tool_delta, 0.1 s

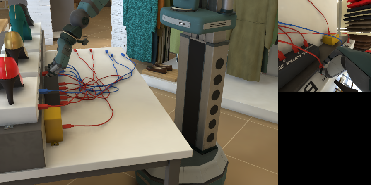R -339 470 1227, -73 68 13, 19 38 -91, 1, tips 15 35 124, 16 57 125, 7 45 63. Base. Camera 628, 1 41 91, 100 -2 0

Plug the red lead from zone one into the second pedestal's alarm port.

R496500504501500498499t503527488i505473487m500500500 B500500500
